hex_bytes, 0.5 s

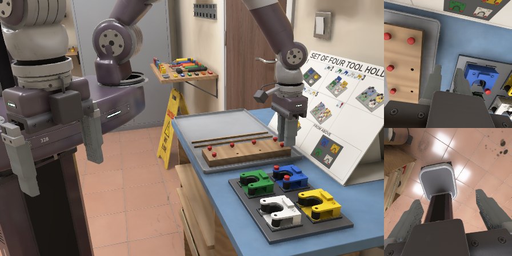R -190 215 409, 0 100 0, -59 0 -81, 94. L 237 356 797, 1 100 -1, 24 -1 -97, 24. Base. Camera 444, -2 37 93, 100 4 0

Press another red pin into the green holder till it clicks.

7FF7FB7FF8008008000009984A38EC800800800BD8800800800
